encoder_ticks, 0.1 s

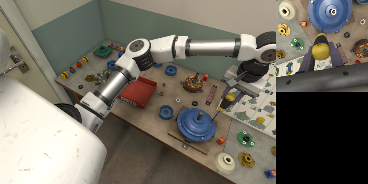R joints 1 106 79 77 77 105 113, 675 -371 1030, 0 1 -100, 23 97 1, 30. Torso joints 572. Base. Camera 199 -266 1499, 54 34 -77, 53 -85 -1
2054,3250,2942,2920,2922,3243,3332,30,572,0,0,2048

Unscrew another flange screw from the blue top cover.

2049,3259,2961,2921,2906,3225,3069,20,572,0,0,2048
